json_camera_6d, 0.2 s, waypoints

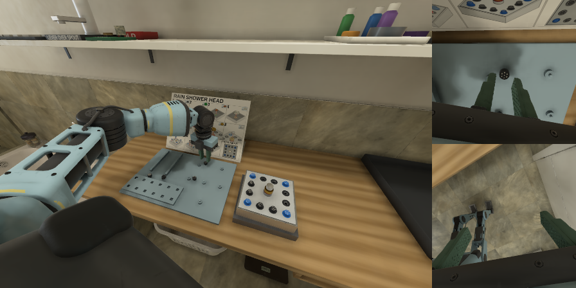R 447 223 36, 0 81 59, 85 31 -43, 110. L -50 64 699, 0 81 59, 85 31 -42, 26. Base. Head 32 36. Camera 518, 0 -81 -59
{"right": {"position": [0.447, 0.223, 0.036], "rotation": [0.530, -0.498, 0.687, 0.848, 0.311, -0.429], "gripper": 0.110}, "left": {"position": [-0.050, 0.064, 0.699], "rotation": [0.521, -0.503, 0.690, 0.854, 0.306, -0.421], "gripper": 0.026}, "base": [0.000, 0.000, 0.000], "head": [0.559, 0.627]}

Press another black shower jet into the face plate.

{"right": {"position": [0.447, 0.223, 0.036], "rotation": [0.530, -0.497, 0.687, 0.848, 0.311, -0.429], "gripper": 0.110}, "left": {"position": [-0.050, 0.063, 0.699], "rotation": [0.520, -0.503, 0.690, 0.854, 0.307, -0.420], "gripper": 0.026}, "base": [0.000, 0.000, 0.000], "head": [0.559, 0.627]}
